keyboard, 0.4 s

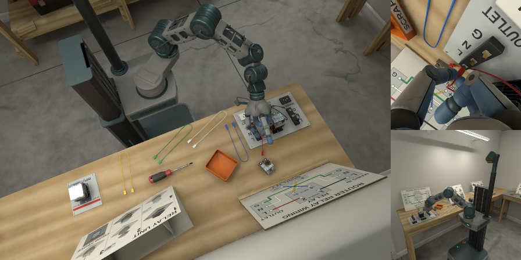R 199 1079 417, 10 71 -70, 98 5 19, 0, tips 0 -8 158, -24 0 99, 0 11 156, -126 0 136. Base. Camera 1996, -7 92 38, 100 7 0

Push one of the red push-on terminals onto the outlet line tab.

> f3 x1 thumb 0 -14 4
